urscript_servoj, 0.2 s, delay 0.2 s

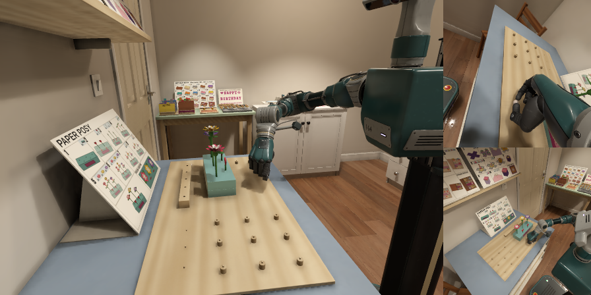R joints 62 58 -74 126 79 -56 -10, 400 -56 35, -1 0 -100, 27 96 -1, 1, tips 17 34 107, 18 56 109, 6 43 69, -10 41 61, -21 40 55. Torso joints 615. Base. Camera 490 691 404, 7 -94 -32, -100 -7 -3
servoj([1.0777, 1.0049, -1.2911, 2.1975, 1.3873, -0.9754, -0.1792])
rq_move(252)
set_thumb([0.017, 0.034, 0.107])
set_index([0.018, 0.056, 0.109])
set_middle([0.006, 0.043, 0.069])
set_ring([-0.010, 0.041, 0.061])
set_little([-0.021, 0.040, 0.055])
set_torso([0.615])
set_base([0.000, 0.000, 0.0000])

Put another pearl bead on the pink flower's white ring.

servoj([1.2428, 0.9341, -1.2253, 2.1167, 1.5607, -1.1075, -0.1858])
rq_move(254)
set_thumb([0.017, 0.036, 0.105])
set_index([0.019, 0.053, 0.107])
set_torso([0.617])
set_base([0.000, 0.000, 0.0001])
